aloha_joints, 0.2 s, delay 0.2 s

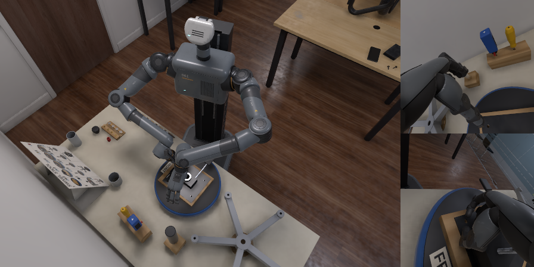R joints 46 48 -77 112 84 -49 -49, 384 -8 72, 0 0 -100, -36 93 0, 11, tips 18 27 107, 26 64 108, 6 44 74, -13 40 66. L joints 85 51 -84 93 -121 62 -109, 605 46 255, 0 0 -100, -100 0 0, 96, tips 17 13 122, 29 -106 123, 6 -107 125, -18 -107 121. Torso joints 612. Base. Camera 1021 329 1516, -50 -18 -84, -33 94 -1
[1.477, 0.883, -1.474, 1.624, -2.114, 1.079, -1.897, 1.00, 0.017, 0.013, 0.122, 0.029, -0.106, 0.123, 0.006, -0.107, 0.125, -0.018, -0.107, 0.121, 0.810, 0.834, -1.340, 1.956, 1.466, -0.855, -0.856, 0.11, 0.018, 0.027, 0.107, 0.026, 0.064, 0.108, 0.006, 0.044, 0.074, -0.013, 0.040, 0.066, 0.612, 0.000, 0.000, 0.000]

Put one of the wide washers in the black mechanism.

[1.477, 0.883, -1.474, 1.624, -2.114, 1.079, -1.897, 1.00, 0.017, 0.013, 0.122, 0.029, -0.106, 0.123, 0.006, -0.107, 0.125, -0.018, -0.107, 0.121, 0.816, 0.845, -1.332, 1.974, 1.470, -0.863, -0.845, 0.10, 0.018, 0.028, 0.107, 0.026, 0.065, 0.108, 0.006, 0.044, 0.075, -0.013, 0.040, 0.067, 0.612, 0.000, 0.000, 0.000]
